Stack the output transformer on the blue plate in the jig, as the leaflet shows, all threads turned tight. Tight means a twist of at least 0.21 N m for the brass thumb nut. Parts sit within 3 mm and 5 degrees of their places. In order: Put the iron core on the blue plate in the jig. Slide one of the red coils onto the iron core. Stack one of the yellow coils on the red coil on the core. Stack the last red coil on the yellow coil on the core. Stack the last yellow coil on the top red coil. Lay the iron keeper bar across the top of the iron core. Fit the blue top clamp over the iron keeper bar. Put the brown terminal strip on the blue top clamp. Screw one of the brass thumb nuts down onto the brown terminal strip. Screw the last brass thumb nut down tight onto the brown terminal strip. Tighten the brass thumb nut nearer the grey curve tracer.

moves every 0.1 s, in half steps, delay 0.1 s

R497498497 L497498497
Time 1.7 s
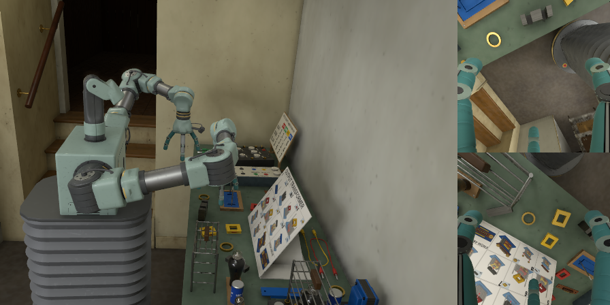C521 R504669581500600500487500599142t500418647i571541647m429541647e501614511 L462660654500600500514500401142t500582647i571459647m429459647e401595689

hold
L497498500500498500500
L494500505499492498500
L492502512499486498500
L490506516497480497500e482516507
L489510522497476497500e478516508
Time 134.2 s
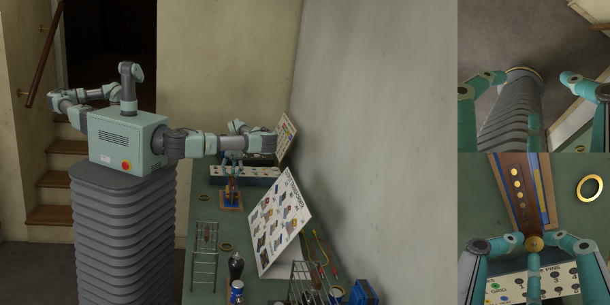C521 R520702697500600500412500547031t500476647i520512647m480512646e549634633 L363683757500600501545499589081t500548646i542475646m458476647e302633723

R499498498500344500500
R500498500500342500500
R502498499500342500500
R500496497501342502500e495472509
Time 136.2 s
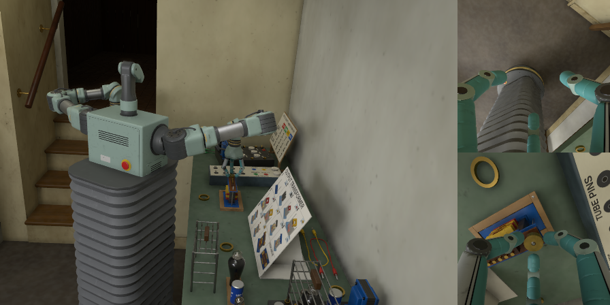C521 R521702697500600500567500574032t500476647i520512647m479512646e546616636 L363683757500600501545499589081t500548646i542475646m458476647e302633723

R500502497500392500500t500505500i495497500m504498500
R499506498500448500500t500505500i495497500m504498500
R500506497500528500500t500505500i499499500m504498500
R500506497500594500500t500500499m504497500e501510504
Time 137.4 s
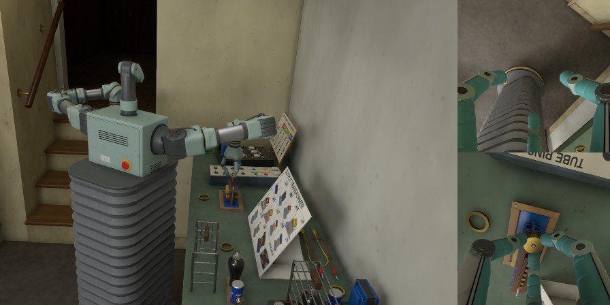C521 R520703697500600500590500457022t500481647i516509646m484510646e547621636 L363683757500600501545499589081t500548646i542475646m458476647e302633723

R500498497502658499500
R500500497500658500500
R500498497500658500500
R500498497500658500500
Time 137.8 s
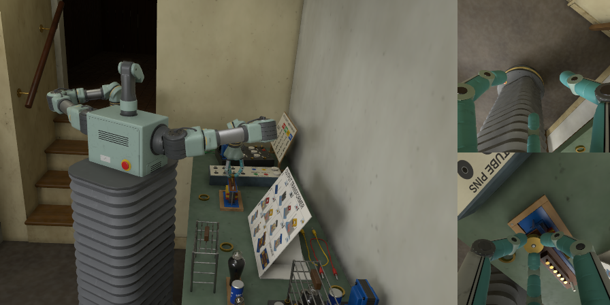C521 R520703697500600500523500403022t500481647i516509646m484510646e548625635 L363683757500600501545499589081t500548646i542475646m458476647e302633723

R500498497500658500500e501518502
R500498497500658500500
R500498497500656500500i487494495m510493495
R500498497500656500500
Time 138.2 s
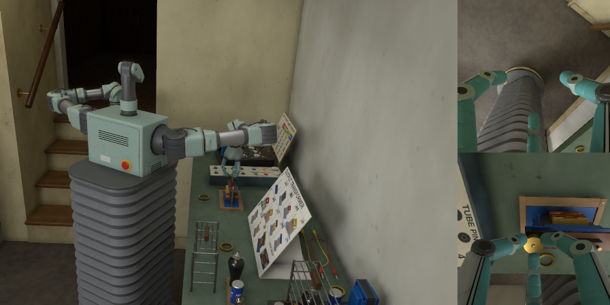C521 R520703697500600500438500421022t500481647i516510647m484510646e548628634 L363683757500600501545499589081t500548646i542475646m458476647e302633723

R500498497500658500500
R500498497500658500500
R500500497500658500500
R500498497500658500500
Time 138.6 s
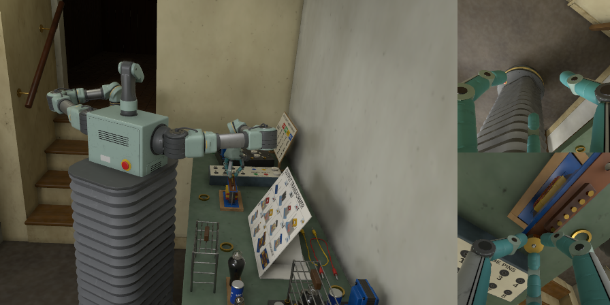C521 R520703697500600500400500499022t500481647i516510647m483510646e549633633 L363683757500600501545499589081t500548646i542475646m458476647e302633723

R500498497500658500500e500524500
R502498499500650500500t500507497i490495495m508494496
R502498499500608500500t500502499i497498499m503498499
R502496499500560500500t500499500i501500500m499500500
